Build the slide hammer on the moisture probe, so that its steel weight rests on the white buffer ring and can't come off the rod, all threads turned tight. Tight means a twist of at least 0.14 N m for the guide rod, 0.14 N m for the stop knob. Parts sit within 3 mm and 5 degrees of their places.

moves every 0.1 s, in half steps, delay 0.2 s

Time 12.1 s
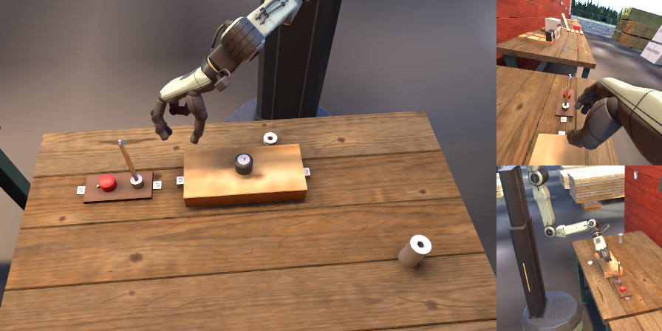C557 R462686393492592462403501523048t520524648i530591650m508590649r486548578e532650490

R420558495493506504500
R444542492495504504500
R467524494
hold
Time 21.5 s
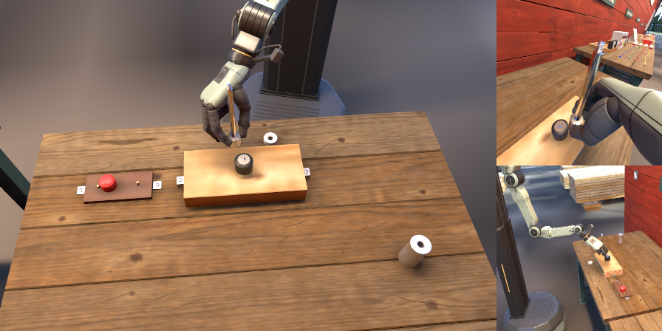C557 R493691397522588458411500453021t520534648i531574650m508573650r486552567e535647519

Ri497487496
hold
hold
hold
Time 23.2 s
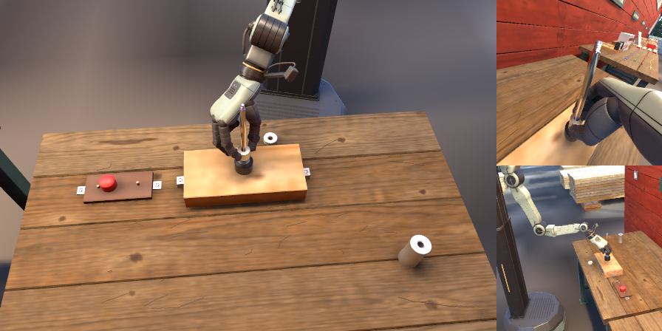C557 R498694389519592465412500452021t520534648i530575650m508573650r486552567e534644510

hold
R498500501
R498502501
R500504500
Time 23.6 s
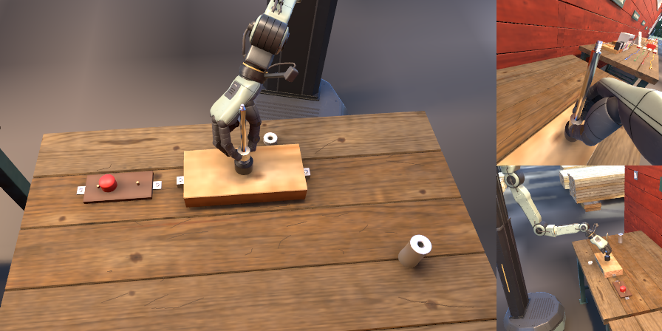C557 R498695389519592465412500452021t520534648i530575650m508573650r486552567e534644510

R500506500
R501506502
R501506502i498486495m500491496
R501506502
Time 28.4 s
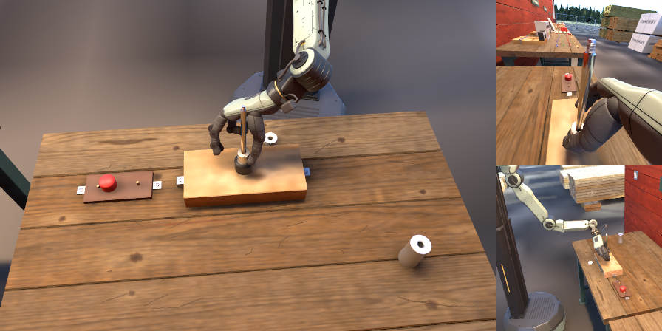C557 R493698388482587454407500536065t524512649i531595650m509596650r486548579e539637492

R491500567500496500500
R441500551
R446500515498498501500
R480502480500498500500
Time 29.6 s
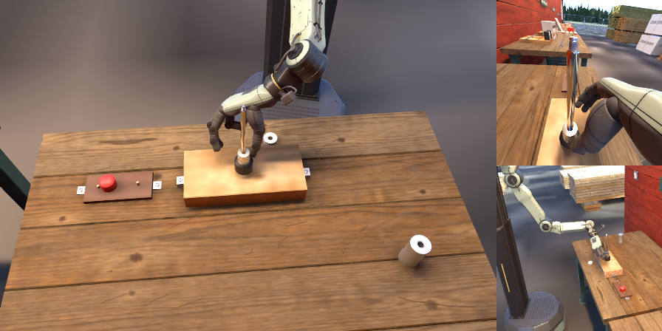C557 R493698393485587453405500530064t512512648i531595650m509596650r486548579e539640499

R529498515500498500500t501505500
R526498559498496501500t496504500
R483500569t494503500
R438500548500498500500
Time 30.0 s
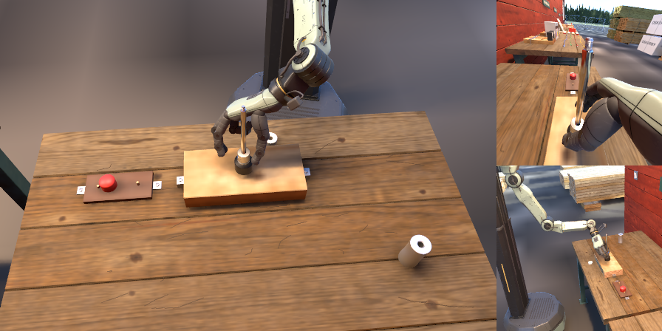C557 R497698391486587453404500528062t525514649i531595650m509596650r486548579e540639496

R444502509500496500500t498501500
R482502478
R511500472500498500500
R523498479500498500500
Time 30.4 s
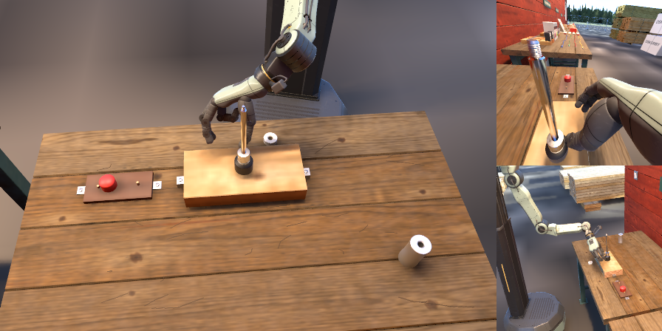C557 R488698398487587452403500526060t519517649i531595650m509596650r486548579e538643507

R523500479500498500500t506494501
R517502472500498500500t508490501
R508502467498498501500t511490501
R500500463498498501500t513493501
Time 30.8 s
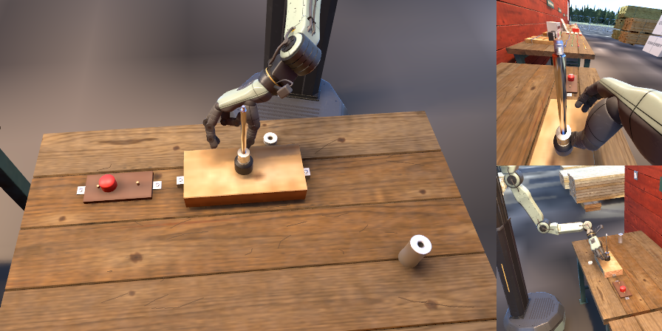C557 R492697395488587452403500524056t512521648i531595650m509596650r486548579e538642503

R507498463498498501500t514500501
R517498473500498500500t510505501
R526500518500498500500t500505500
R523498562t495504500
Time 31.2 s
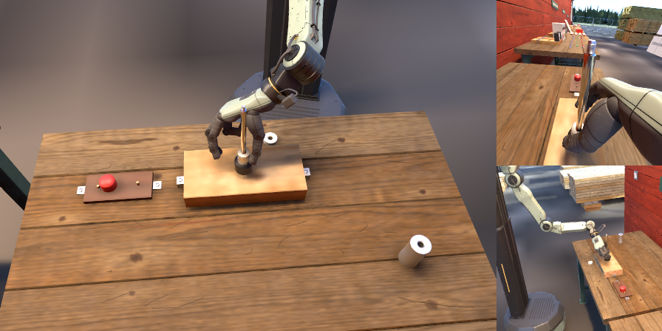C557 R494698387489587452402500521066t524511649i531595650m509596650r486548579e538640498

R481500567500498500500t494503500
R435500542500496500500t496502500
R443502505
R484502478500498500500
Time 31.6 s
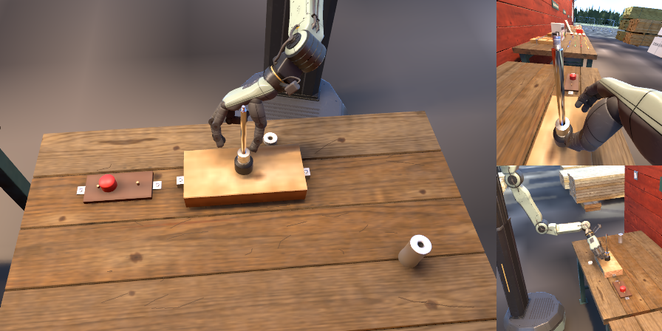C557 R493697397490587451402499520061t521516649i531595650m509596650r486548579e540644507

R514500474500498500500
R526500481500496500500
R525500479t505494501
R520500474498498501500t507490501
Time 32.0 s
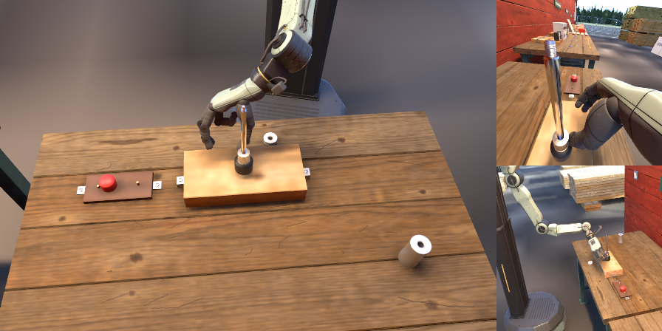C557 R489698395491587452402500517053t515524648i531595650m509596650r486548579e537643506

R512502468498498501500t510488501
R503502464498498501500t513492501
R509498464t514499501
R520498474500500500500t510504501
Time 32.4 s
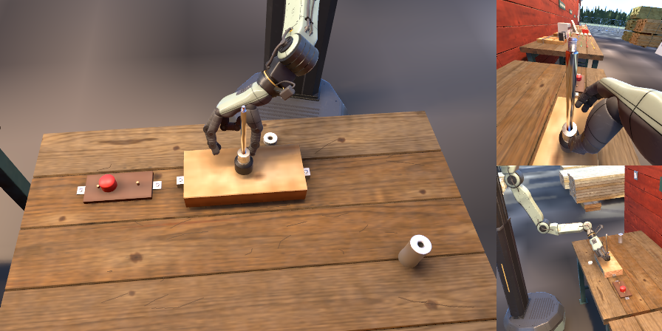C557 R492698392493587451401500515064t512513648i531595650m509596650r486548579e538642504

R524500518500498500500t501505500
R521498563500496500500t495505500
R514500558
Rt496502500
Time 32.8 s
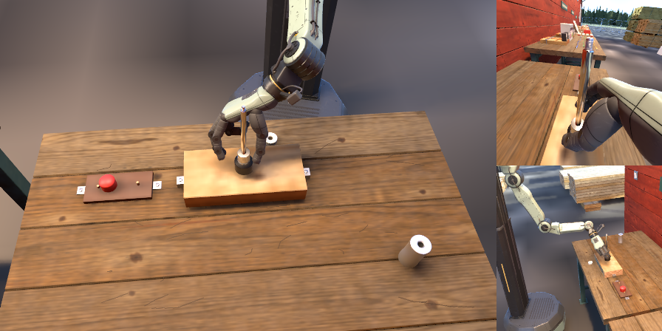C557 R496698391493587451401499513063t525514649i531595650m509596650r486548579e539641501

Rt498501500
R499502496
R496500501
R461498510
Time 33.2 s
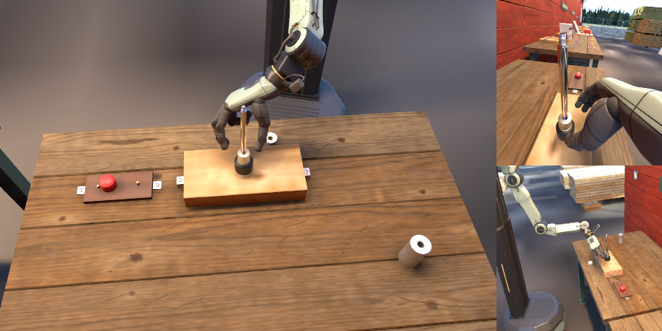C557 R497698396494587451401499512061t520516649i531595650m509596650r486548579e540644509

R426498516500498500500
R444500501
R486502479500498500500
R515500473
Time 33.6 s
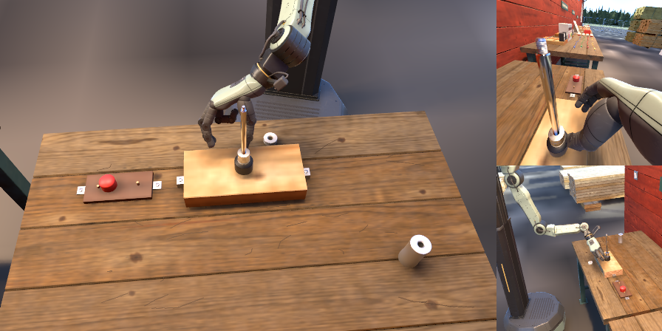C557 R487698398494587451401500511060t519516649i531595650m509596650r486548579e537645510

R526498483498498501500
R526500483498498501500t506495501
R522502475500498500500t508490501
R514502469500498500500t511489501
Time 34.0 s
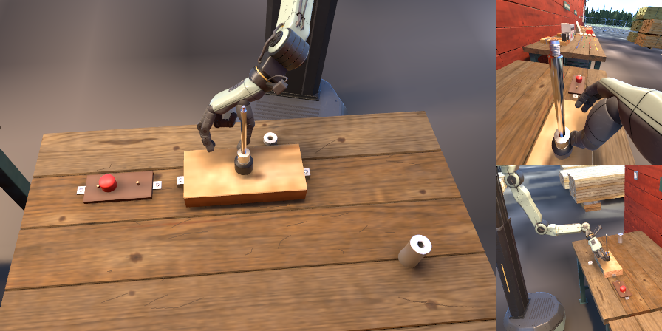C557 R489698394495587451400500510052t514524648i531595650m509596650r486548579e537644508

R507500463498498501500t513492501
R513500463t515499501
R522498475498500501500t511505501
R524498520t501505500
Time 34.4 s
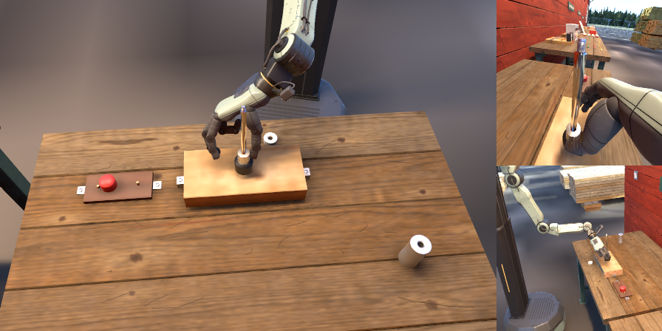C557 R492698388496587451400499507068t520509649i531595650m509596650r486548579e537642504

R513498565500498500500t495504500
R472500564t494503500
R430500531499498498500t496502500
R443502497499498498500t498501500
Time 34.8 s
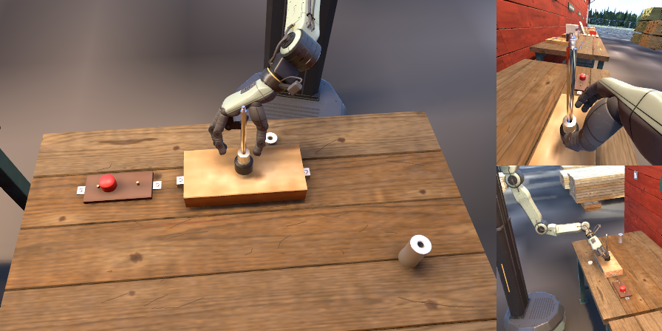C557 R495698395496587451400499506062t523515649i531595650m509596650r486548579e539644508

R485504475500496500500
R517502477
R529498484
R529500484500498500500t505495501
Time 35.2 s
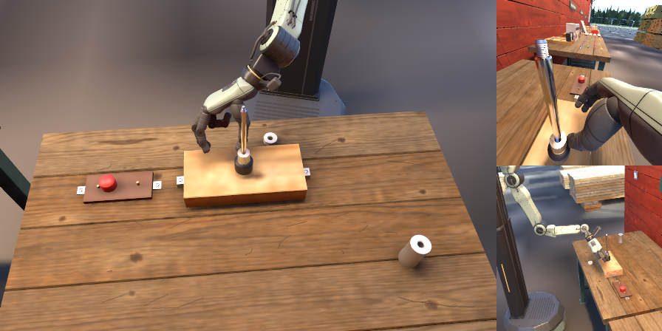C557 R486698394498587450400500504058t516519648i531595650m509596650r486548579e536644510

R523500477t507491501
R514502469498498501500t510490501
R509500464498498501500t512494501
R513498465t514500501
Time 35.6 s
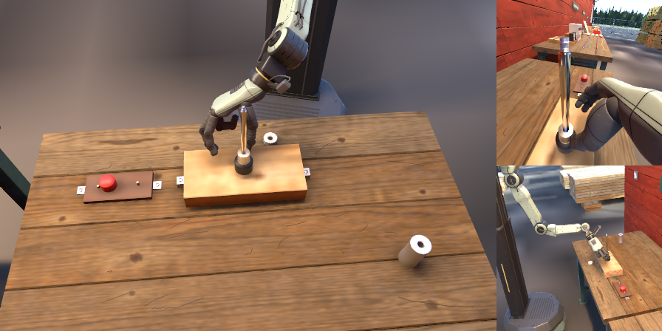C557 R491698392499587451400500502061t512516648i531595650m509596650r486548579e537644508

R522496475500500500500t510505500
R522500521t501505500
R509498566500498500500t495504500
R467500563t494503500
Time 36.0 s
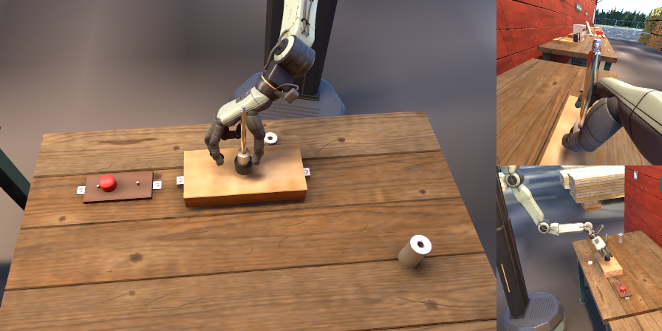C557 R495698386499587451400500500064t525512649i531595650m509596650r486548579e537642503

R427500528498498501500
R444500492500498500500
R487502475500498500500
R517502477500498500500
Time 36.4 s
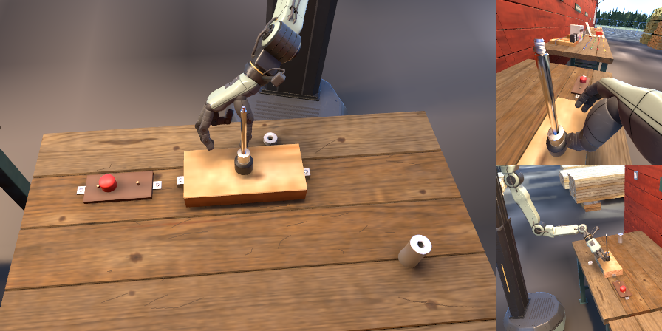C557 R488698397500587450400499499060t520516649i531595650m509596650r486548579e537645513

R529498486500498500500
R529498486500498500500t504494501
R525500479t506490501
R517502471498498501500t509489502
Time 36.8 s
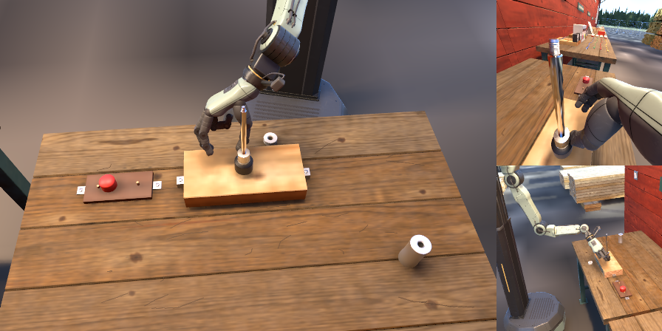C557 R488698393501587451400500497052t515525648i531595650m509596650r486548579e536644510

R509500464498498501500t512493501
R516498467t513500501
R525498479500500500500t510505500
R521500523499498498500t501505500
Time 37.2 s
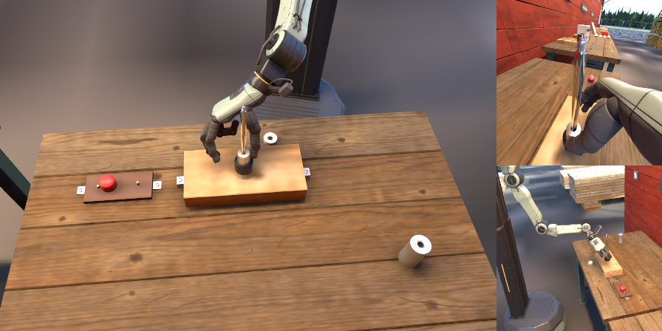C557 R493698388502587451400499494068t520509649i531595650m509596650r486548579e536643507

R503498565t496504500
R462500560500498500500t494503500
R426500524500496500500
R445502488
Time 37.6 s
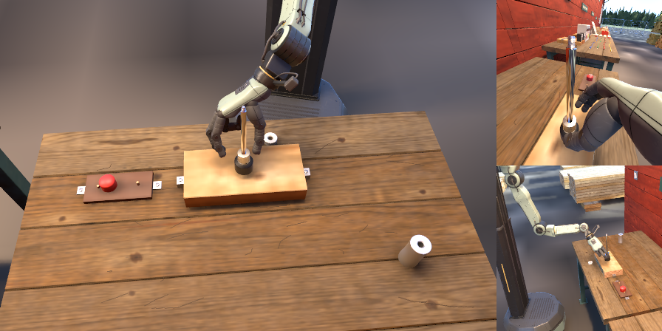C557 R495698392503587451400500494062t523515649i531595650m509596650r486548579e538645511

R488502472500498500500
R519500478
R530498490
R530500488498498501500t505495501
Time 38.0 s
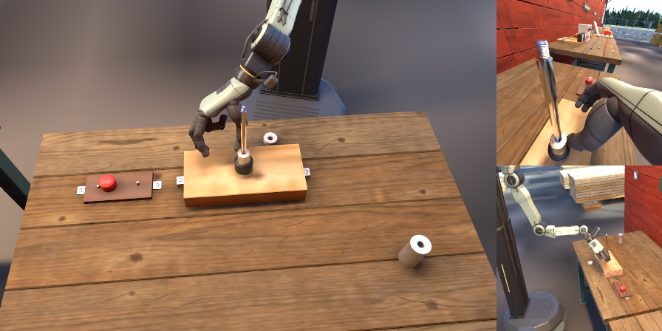C557 R486698393505587451400500491058t516519648i531595650m509596650r486548579e535645511

R525500479t507492501
R517502471500498500500t510492501
R511498466500498500500t512495501
R518498468t513501501
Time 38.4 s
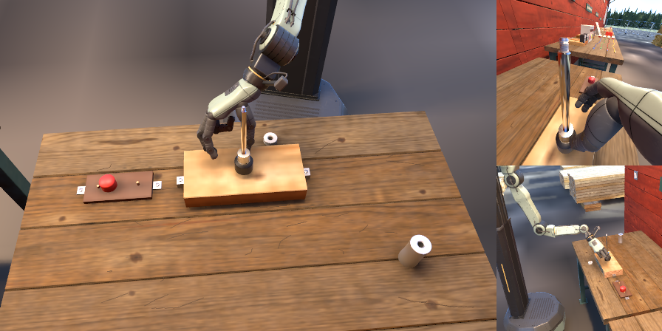C557 R491698391505587451401500489062t512515648i531595650m509596650r486548579e536645510

R526498481498500501500t510506500
R519500524500498500500t502505500
R501500566t496504500
R459498555500498500500t494502500
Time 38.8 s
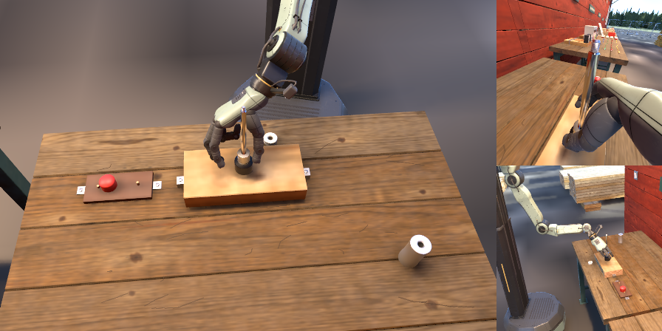C557 R495698386506587451401499488063t525513649i531595650m509596650r486548579e536643506

R424500518
R444502486500498500500
R491504473500496500500
R521498480
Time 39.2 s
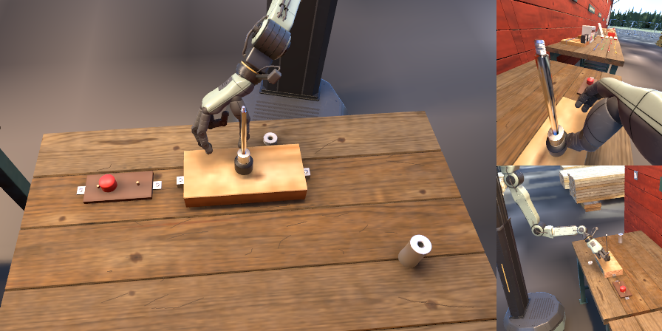C557 R485698395506587451401500486061t520516649i531595650m509596650r486548579e535646514

R531498492t502499500
R530498490498498501500
R526500482t507492501
R519502472499498498500t509492501
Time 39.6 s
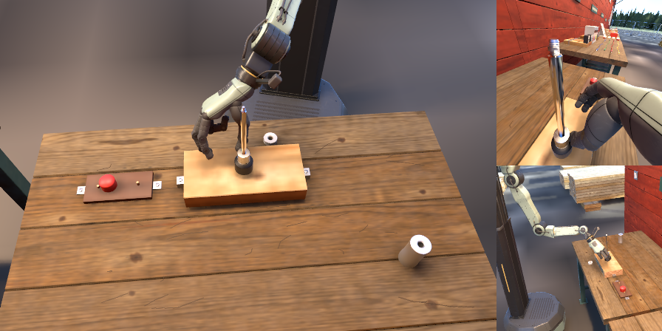C557 R488698392507587451401499485054t514523648i531595650m509596650r486548579e535645511

R514500467t511495501
R518498468498500501500t513500501
R526496481498500501500t510505501
R517498524500498500500t502505500
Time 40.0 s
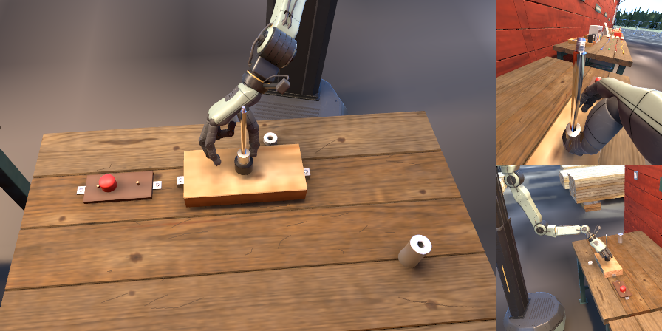C557 R492699388509587452402500482068t516509648i531595650m509596650r486548579e535644509

R503498565t496504500
R495500559t495503500
Rt496502500
hold
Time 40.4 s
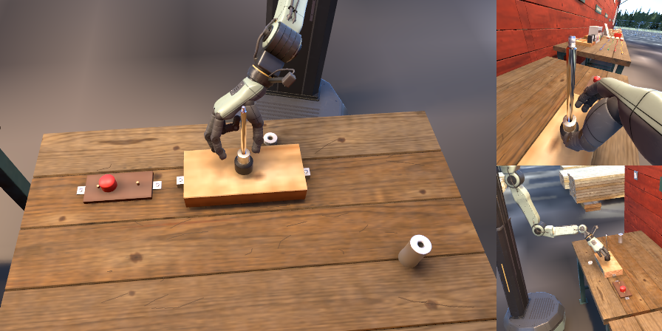C557 R495698392509587451402500481062t524515649i531595650m509596650r486548579e537646514

Rt499500500
hold
hold
R501498504
